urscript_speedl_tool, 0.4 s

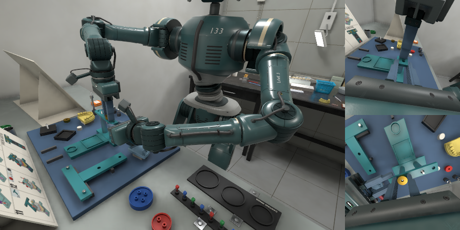R -207 277 527, 0 100 0, -62 0 79, 26. L -182 303 502, -69 27 67, 70 0 72, 22. Base. Camera 1249, 1 46 89, 100 -3 0

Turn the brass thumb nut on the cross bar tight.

speedl(in_tool([0.000, 0.000, 0.000, 0.00, 0.00, 0.14]), a=5) # right
rq_move(255) # right
speedl(in_tool([0.000, 0.000, 0.000, 0.00, 0.00, 0.00]), a=5) # left
rq_move(255) # left
set_base([0.000, 0.000, 0.000])
